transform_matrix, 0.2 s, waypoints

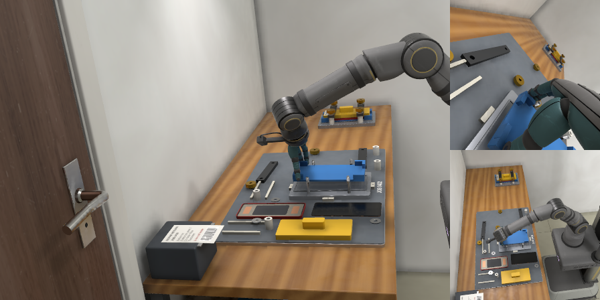R 522 -15 826, -5 -4 -100, 0 -100 4, 81, tips 12 -12 103, 18 91 104, 4 89 105. Base. Camera 285 1287 1338, 30 -90 -31, -95 -27 -14
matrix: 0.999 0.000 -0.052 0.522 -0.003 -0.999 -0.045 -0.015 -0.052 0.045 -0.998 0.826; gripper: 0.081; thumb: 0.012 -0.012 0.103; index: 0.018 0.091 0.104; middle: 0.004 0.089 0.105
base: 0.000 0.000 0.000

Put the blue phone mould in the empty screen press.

matrix: 0.999 0.000 -0.053 0.522 -0.002 -0.999 -0.042 -0.015 -0.053 0.042 -0.998 0.806; gripper: 0.074; thumb: 0.013 0.022 0.106; index: 0.017 0.067 0.108; middle: 0.003 0.078 0.106
